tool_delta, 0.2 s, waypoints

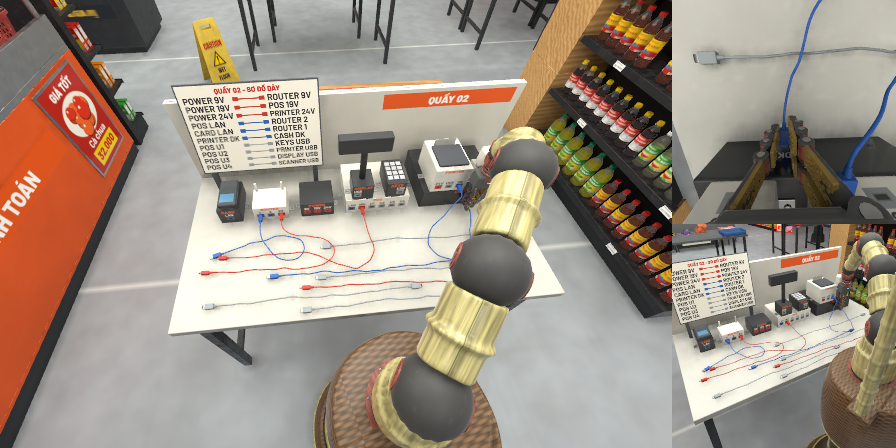R 521 888 727, -1 100 5, -99 0 -11, 14. Base. Camera 1735, 0 82 58, 100 0 0

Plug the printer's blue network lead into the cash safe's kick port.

R495500499500499500486 B500500500
